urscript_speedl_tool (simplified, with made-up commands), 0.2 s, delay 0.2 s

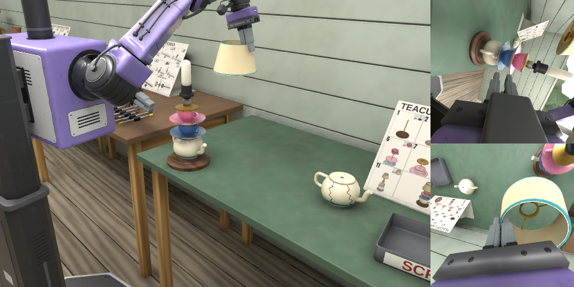R 111 187 1219, 24 96 -15, -80 29 53, 7. L -243 409 1296, 78 40 -49, 34 -92 -21, 14. Base. Camera 594, 0 40 92, 100 0 0

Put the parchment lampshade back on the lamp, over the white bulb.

right: speedl(in_tool([0.092, 0.154, -0.123, -0.04, -0.26, -0.85]), a=5)
right: rq_move(255)
left: speedl(in_tool([0.000, 0.000, 0.000, 0.00, 0.00, 0.00]), a=5)
left: rq_move(216)
set_base([0.000, 0.000, 0.00])
